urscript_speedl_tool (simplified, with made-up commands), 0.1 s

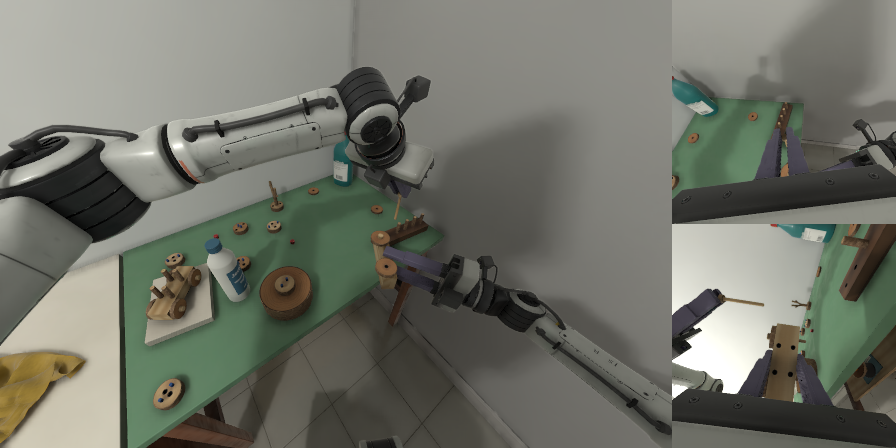R 119 410 319, -89 0 46, 0 100 0, 43. L 141 274 402, 41 76 50, 77 0 -64, 10. Base. Head -6 43. Camera 1257, 0 68 73, 100 0 0

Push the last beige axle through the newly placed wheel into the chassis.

right: speedl(in_tool([0.000, 0.000, 0.000, 0.00, 0.00, 0.00]), a=5)
right: rq_move(190)
left: speedl(in_tool([-0.121, 0.091, -0.159, -0.06, 0.01, 0.15]), a=5)
left: rq_move(255)
set_base([0.000, 0.000, 0.00])
set_head([0.00, 0.00])
